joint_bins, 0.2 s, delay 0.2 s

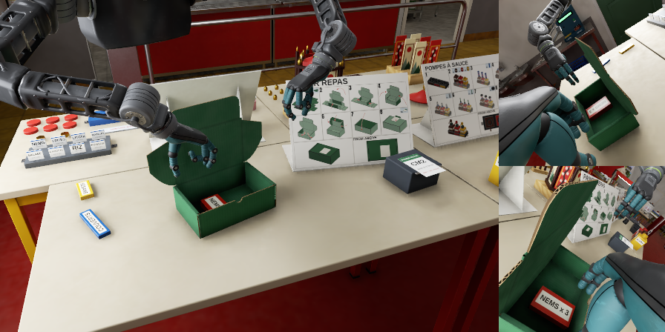R joints 60 51 -78 98 96 -53 -47, 499 -146 981, 0 0 -100, 13 99 0, 68, tips 15 5 124, 24 88 125, 6 89 125, -10 40 66. L joints 97 45 -118 83 -37 55 95, 544 181 1048, 0 -7 -100, 12 99 -7, 30, tips 15 -24 125, 24 -69 125, 6 -69 125, -10 -40 66. Torso joints 473. Base. Camera 1238 -548 1474, -67 53 -51, 63 77 -3

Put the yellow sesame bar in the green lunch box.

119 146 133 123 145 127 101 182 128 128 128 128 128 128 128 128 128 128 128 128 128 128 128 128 128 128 128 81 128 128 128 128 128 128 128 128 128 128 128 128 128 128 128 128
